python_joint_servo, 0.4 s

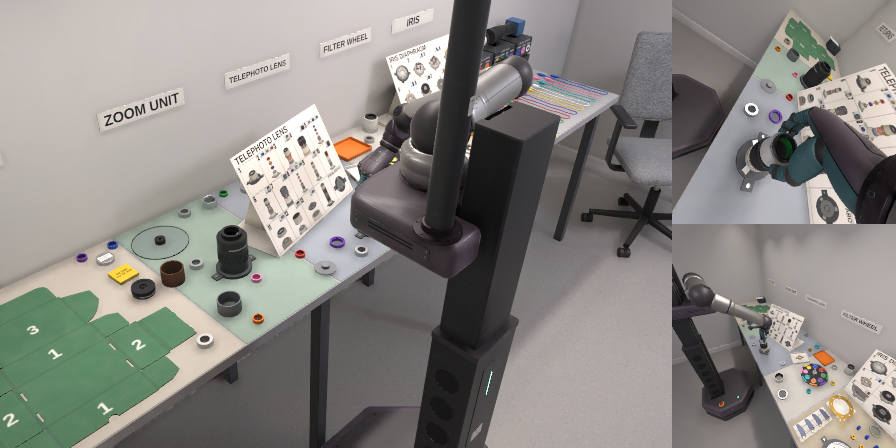R joints 82 90 55 83 -41 58 -107, 398 -241 117, -1 -1 -100, 16 99 -1, 46, tips 15 16 124, 24 77 125, 6 76 125, -10 41 57, -22 41 52. Torso joints 910. Base. Camera -536 944 1056, 55 -61 -57, -72 -69 3
arm.servo_j([1.433, 1.572, 0.957, 1.440, -0.715, 1.021, -1.867])
arm.gripper.move(0.046)
arm.move_thumb(0.015, 0.016, 0.124)
arm.move_index(0.024, 0.077, 0.125)
arm.move_middle(0.006, 0.076, 0.125)
arm.move_ring(-0.010, 0.041, 0.057)
arm.move_little(-0.022, 0.041, 0.052)
torso.move(0.910)
base.move(0.000, 0.000, 0.000)

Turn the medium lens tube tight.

arm.servo_j([1.527, 1.383, 0.724, 1.821, -0.570, 0.129, -1.145])
arm.gripper.move(0.031)
arm.move_thumb(0.016, 0.034, 0.121)
arm.move_index(0.023, 0.068, 0.124)
arm.move_middle(0.006, 0.067, 0.123)
arm.move_ring(-0.010, 0.042, 0.056)
arm.move_little(-0.021, 0.041, 0.052)
torso.move(0.909)
